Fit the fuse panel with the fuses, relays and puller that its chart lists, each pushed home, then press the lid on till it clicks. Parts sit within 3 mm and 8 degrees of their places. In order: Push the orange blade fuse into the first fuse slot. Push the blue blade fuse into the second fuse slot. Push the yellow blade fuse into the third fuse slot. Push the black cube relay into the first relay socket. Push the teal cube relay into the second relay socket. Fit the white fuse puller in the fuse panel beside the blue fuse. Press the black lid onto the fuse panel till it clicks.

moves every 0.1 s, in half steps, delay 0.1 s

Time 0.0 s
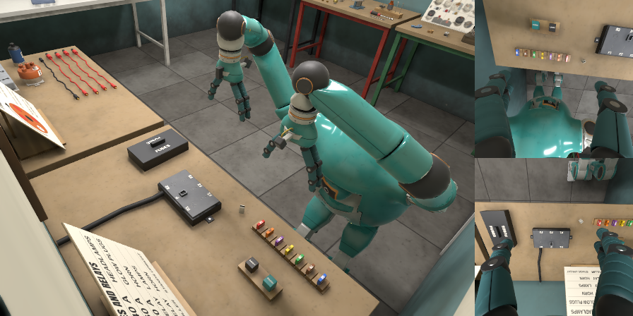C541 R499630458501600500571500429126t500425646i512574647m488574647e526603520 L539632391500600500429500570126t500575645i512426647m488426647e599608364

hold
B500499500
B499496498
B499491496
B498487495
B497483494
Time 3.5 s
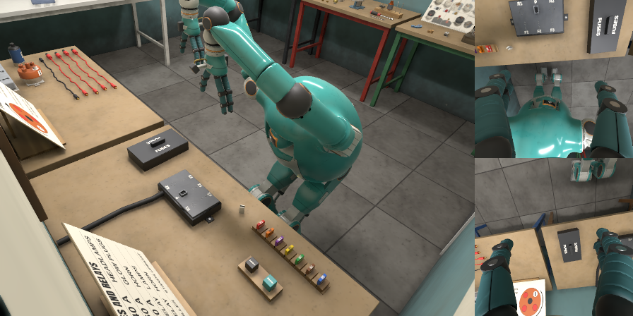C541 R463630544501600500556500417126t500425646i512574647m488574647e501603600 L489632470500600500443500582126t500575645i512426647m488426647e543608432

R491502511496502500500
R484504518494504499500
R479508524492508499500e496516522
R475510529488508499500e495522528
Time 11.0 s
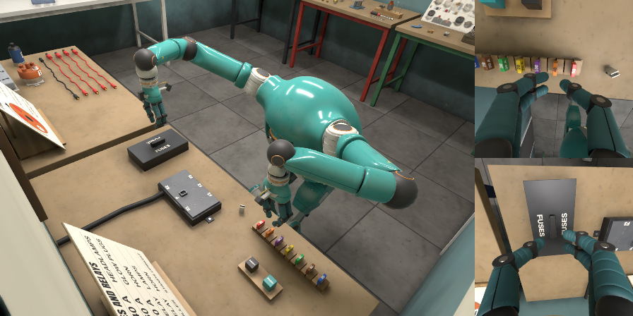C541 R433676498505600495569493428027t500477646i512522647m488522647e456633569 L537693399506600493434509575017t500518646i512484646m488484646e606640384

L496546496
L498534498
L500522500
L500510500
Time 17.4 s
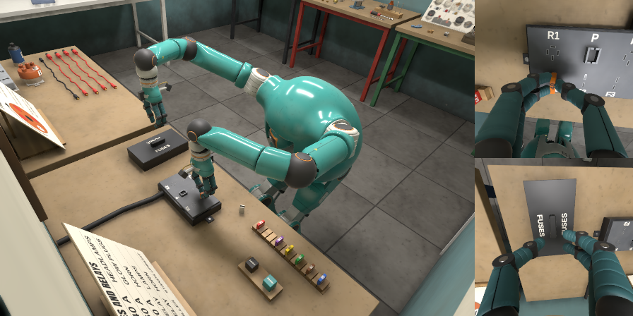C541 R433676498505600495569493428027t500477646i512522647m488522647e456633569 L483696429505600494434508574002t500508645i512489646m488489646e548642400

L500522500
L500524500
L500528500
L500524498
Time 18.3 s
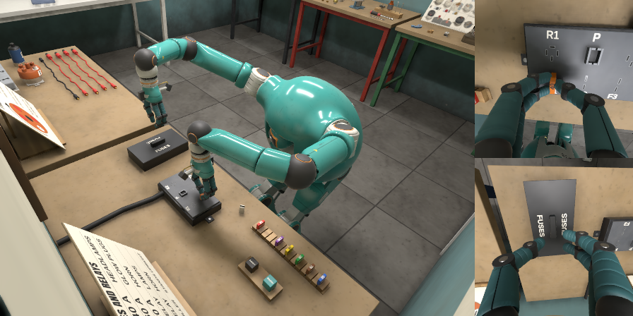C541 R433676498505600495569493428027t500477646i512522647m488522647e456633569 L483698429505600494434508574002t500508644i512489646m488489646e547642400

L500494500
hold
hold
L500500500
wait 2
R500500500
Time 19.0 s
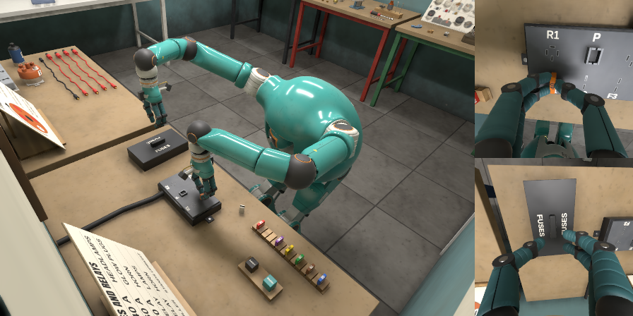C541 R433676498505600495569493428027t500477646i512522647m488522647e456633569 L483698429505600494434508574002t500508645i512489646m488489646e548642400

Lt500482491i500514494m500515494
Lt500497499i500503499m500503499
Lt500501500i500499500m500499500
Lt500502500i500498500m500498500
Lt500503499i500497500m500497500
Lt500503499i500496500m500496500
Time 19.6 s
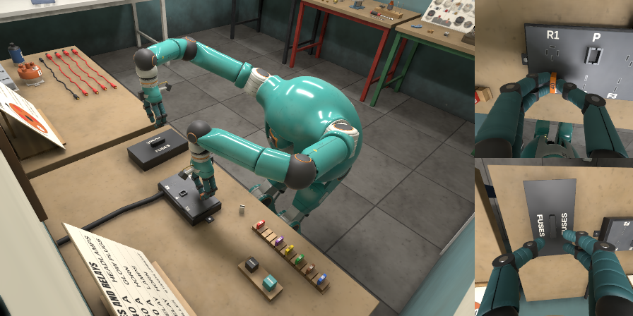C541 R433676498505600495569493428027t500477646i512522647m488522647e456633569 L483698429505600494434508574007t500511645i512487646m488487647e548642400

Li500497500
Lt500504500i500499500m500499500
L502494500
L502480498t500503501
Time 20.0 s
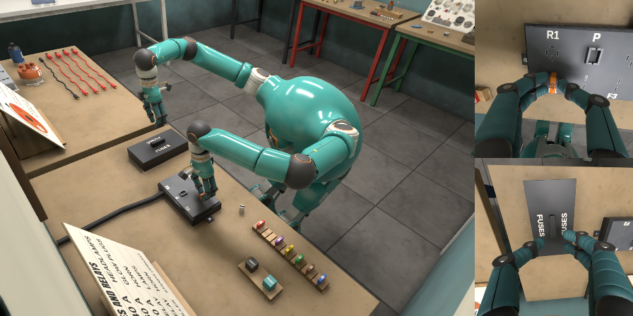C541 R433676498505600495569493428027t500477646i512522647m488522647e456633569 L483698429505600494434508574013t500514645i512484646m488483647e548642400

L509466493
L524458481
L546462465
L566476449
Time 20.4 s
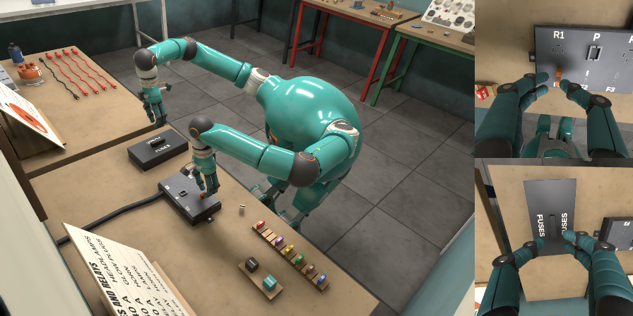C541 R433676498505600495569493428027t500477646i512522647m488522647e456633569 L486691427505600494433508574016t500517645i512484646m488484647e550639399

L579490440
L586496435
L586498435e594498464
L586500435e598500470
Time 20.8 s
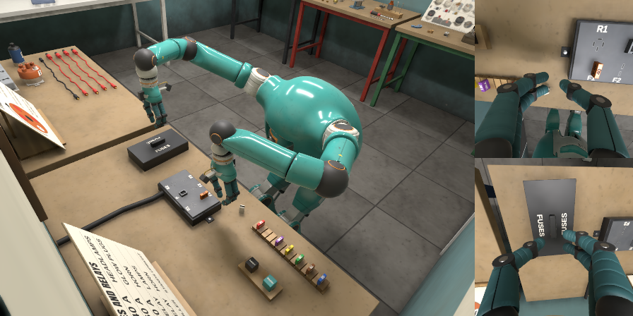C541 R433676498505600495569493428027t500477646i512522647m488522647e456633569 L505688413505600494433508574016t500517646i512484646m488484647e573638388

L586500435e595502478
L586502435e596504484
L586502435e600504491
L586500435e597502498
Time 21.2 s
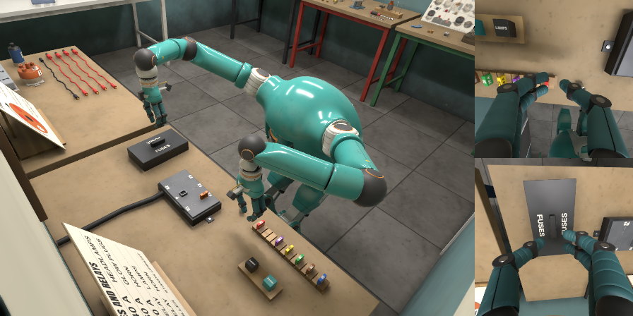C541 R433675498505600495569493428027t500477646i512522647m488522647e456633569 L524688399505600494433508574016t500517646i512484646m488484647e596639384

L586500435
L586500435
L586500435
L586500435
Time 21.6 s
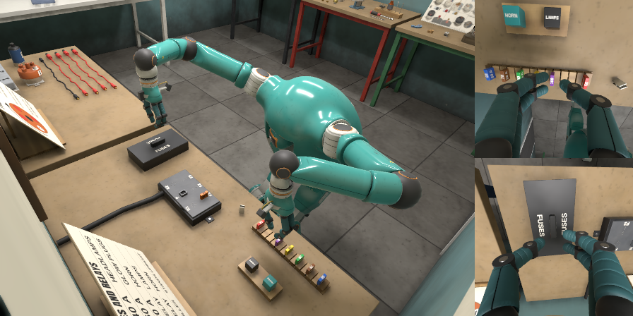C541 R433676498505600495569493428027t500477646i512522647m488522647e456633569 L543688384505600494433508574016t500517646i512484646m488484647e616640386

L584500435
L584500435
L581500438498500500500
L570500447
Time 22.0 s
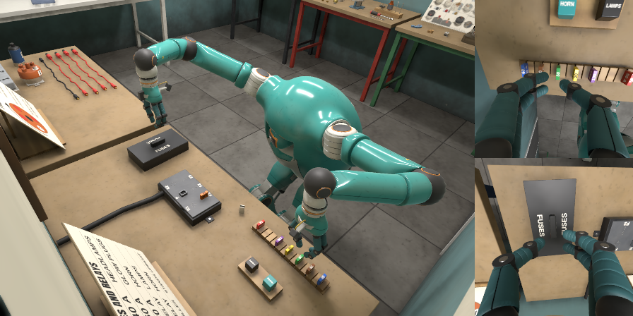C541 R433676498505600495569493428027t500477646i512522647m488522647e456633569 L559688372505600494434508574016t500517646i512484646m488484647e628641390

L553500457
L533502471
L520502486
L509500495
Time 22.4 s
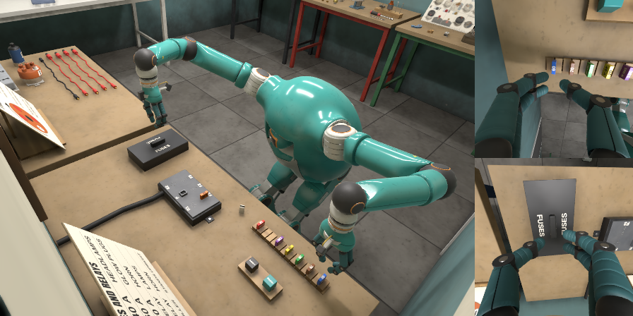C541 R433676498505600495569493428027t500477646i512522647m488522647e456633569 L572688362505600494434508574016t500517646i512484646m488484647e637641395

hold
hold
hold
hold
L496510498
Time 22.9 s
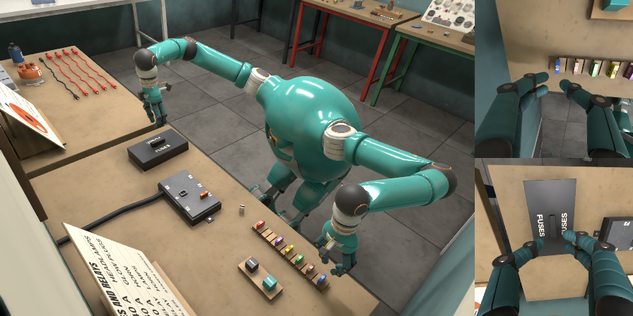C541 R433676498505600495569493428027t500477646i512522647m488522647e456633569 L573688362506600493434509574016t500517646i512484646m488484647e637641395

L494524497
L490542495
L489552495
L490548497
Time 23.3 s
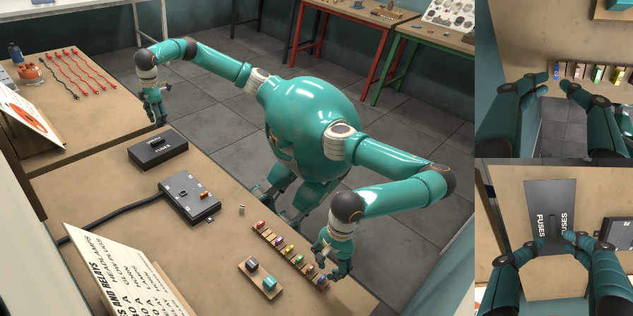C541 R433676498505600495569493428027t500477646i512522647m488522647e456633569 L571696361506600494434509574016t500517646i512484646m488484647e636641394

L496538500
L500526500
L500518500
L500510500
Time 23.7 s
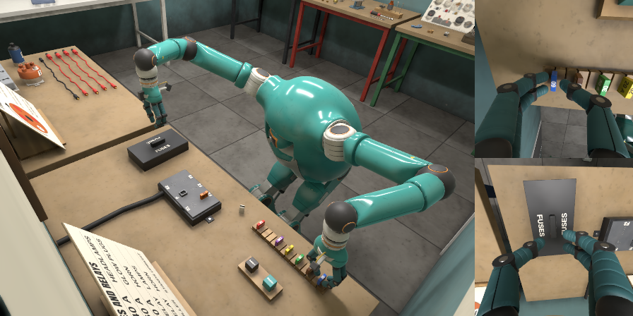C541 R433676498505600495569493428027t500477646i512522647m488522647e456633569 L570702361506600493434509574016t500517646i512484646m488484647e636641394

L500504500
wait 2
Lt500495500i500505500m500505500
hold
Lt500495500i500505500m500505500
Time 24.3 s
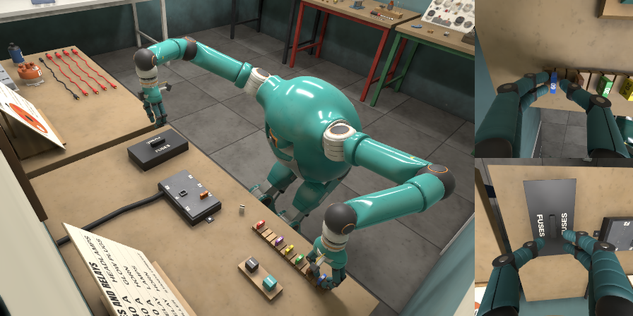C541 R433676498505600495569493428027t500477646i512522647m488522647e456633569 L570703361505600493434509574012t500515646i512486647m488486647e636641394

Lt500495500i500505500m500505500
Lt500499500i500505500m500505500
Lt500494497i500504498m500504498
Lt500482491i500512494m500513494
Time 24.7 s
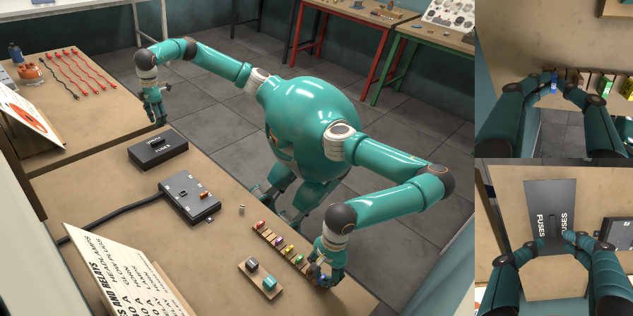C541 R433676498505600495569493428027t500477646i512522647m488522647e456633569 L570703361505600493434509574006t500513646i512490647m488490647e636641394

Lt500472483i500520489m500520489
L500494500t500471482i500522488m500522488
L500484500t500471482i500523488m500523488
L500464500t500472483e500506498
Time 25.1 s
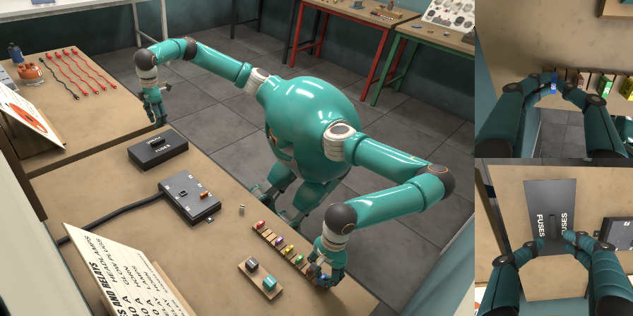C541 R433676498505600495569493428027t500477646i512522647m488522647e456633569 L570702361505600493434509574002t500510645i512491646m488491646e636641394

L500442502
L491432509
L480436518
L463446530
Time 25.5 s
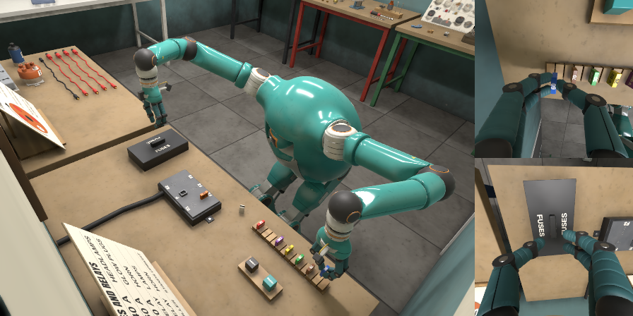C541 R433675498505600495569493428027t500477646i512522647m488522647e456633569 L569691361505600493434508574002t500510645i512491646m488491646e635641393

L447460545
L432476555
L421488564
L416496569
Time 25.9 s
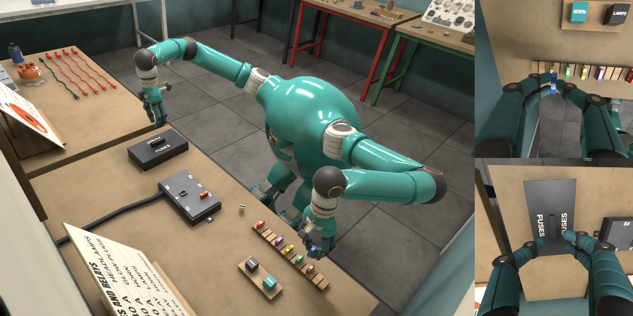C541 R433675498505600495569493428027t500477646i512522647m488522647e456633569 L556682372505600493434509574002t500510645i512491646m488491646e623640388

L416498571
L416500571e415490485
L416500569e413488490
L414500571e406488496
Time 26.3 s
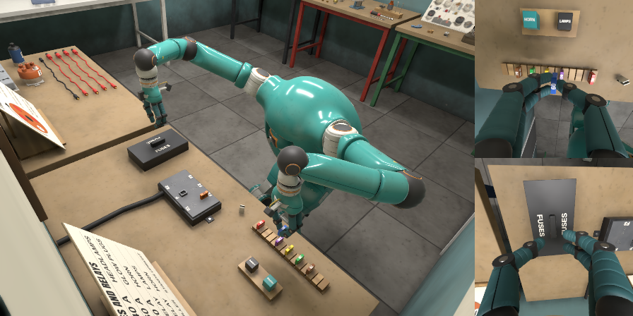C541 R433676498505600495569493428027t500477646i512522647m488522647e456633569 L540682386506600493434509574002t500510645i512491646m488491646e609639385

L414500571
L414500571
L416500569
L416500569
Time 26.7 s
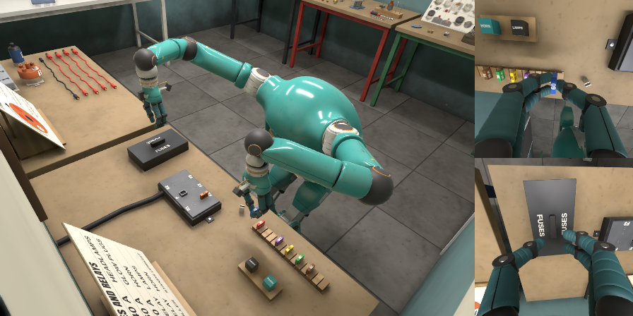C541 R433675498505600495569493428027t500477646i512522647m488522647e456633569 L518682403506600493434509574002t500510645i512491646m488491646e582637386

L414500571500500500500
L414500571e403490538
L416500571e411488545
L416500571
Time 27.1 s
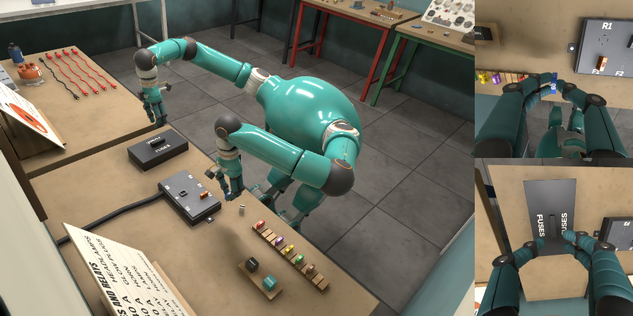C541 R433675498505600495569493428027t500477646i512522647m488522647e456633569 L499682419506600493434509574002t500510645i512491646m488491646e561635394

L416500569
L418504566
L425512562
L442524548
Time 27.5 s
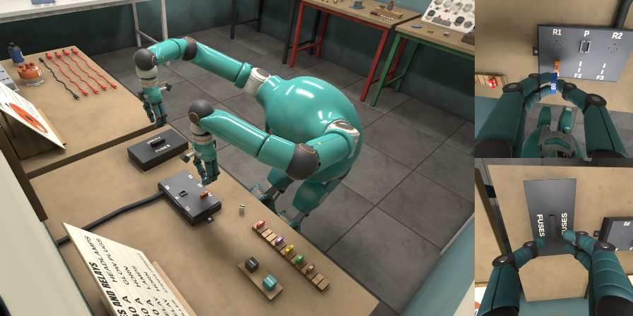C541 R433676498505600495569493428027t500477646i512522647m488522647e456633569 L481682434506600493434509574002t500510645i512491646m488491646e542636408

L467540527
L487542511
L496532504
L500520500
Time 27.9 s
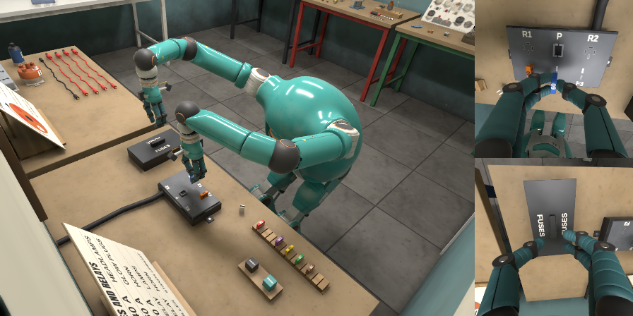C541 R433676498505600495569493428027t500477646i512522647m488522647e456633569 L475689439506600493434509574002t500510645i512491646m488491646e538639411

L500508500
hold
hold
hold
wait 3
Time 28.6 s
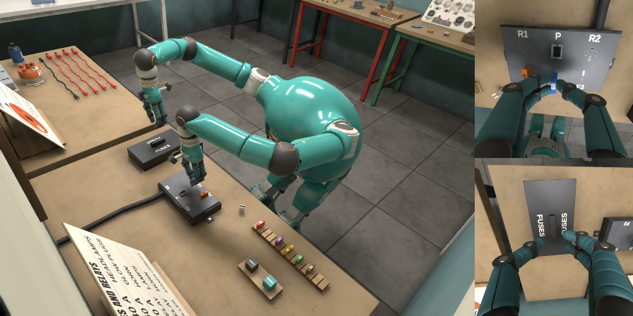C541 R433676498505600495569493428027t500477646i512522647m488522647e456633569 L475692439506600493434509574002t500510645i512491646m488491646e538641410

L500506500500498500500
L500512498502496500500
L500514498
L500510500
L500508500
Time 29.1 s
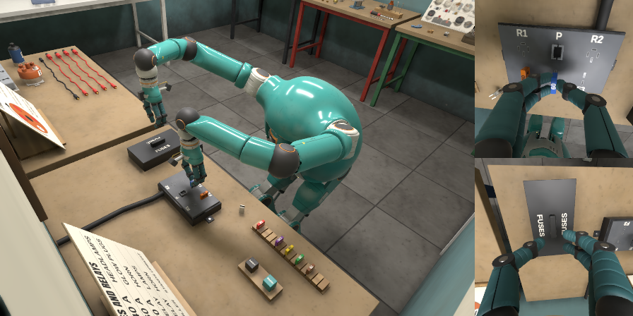C541 R433676498505600495569493428027t500477646i512522647m488522647e456633569 L475694439506600494432508573002t500510645i512491646m488491646e538642409

L500508500
L500510500
L500510500
L500508500
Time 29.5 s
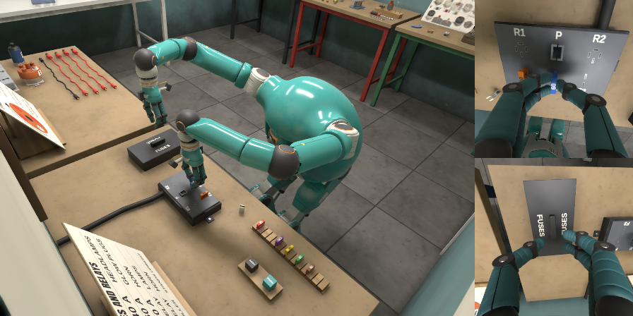C541 R433675498505600495569493428027t500477646i512522647m488522647e456633569 L475696439505600494432508573002t500510645i512491646m488490646e538643409

Lt500473484m500524487
hold
hold
L500510498
L500514500
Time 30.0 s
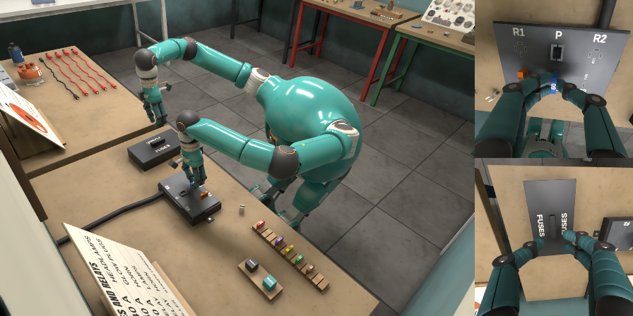C541 R433675498505600495569493428027t500477646i512522647m488522647e456633569 L475696439505600494432508573002t500510645i512491646m488491646e538643409

L500518500
L500520500
L500524498
L500526498
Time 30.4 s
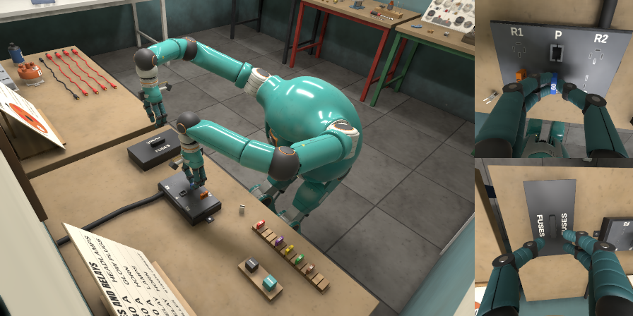C541 R433675498505600495569493428027t500477646i512522647m488522647e456633569 L475697439505600494432508573002t500510644i512491646m488491646e538644409

L500526498
hold
L500516498t500472483m500523489
L500508498
L500500500
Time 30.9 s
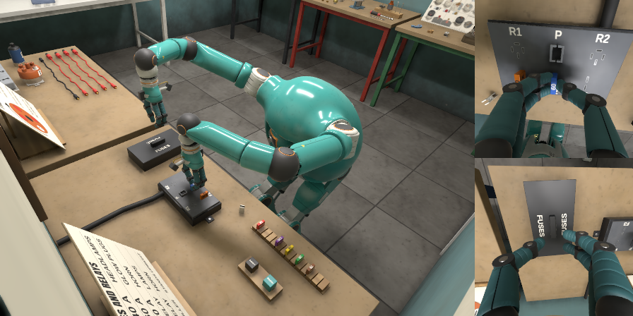C541 R433675498505600495569493428027t500477646i512522647m488522647e456633569 L475698439505600494432508573002t500510644i512491646m488490646e538644409

L500494500
L500492500
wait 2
L500500500
hold
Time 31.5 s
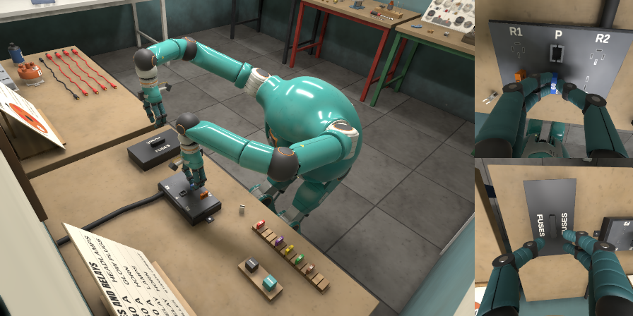C541 R433675498505600495569493428027t500477646i512522647m488522647e456633569 L475698439506600494432508573002t500510644i512491646m488490646e538644409

hold
hold
L500500500
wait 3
Lt500479489i500516493m500517492
Lt500494497i500505498m500505498
Lt500501500i500499500m500499500
Lt500502500i500498500m500498500
Lt500503500i500497500m500497500
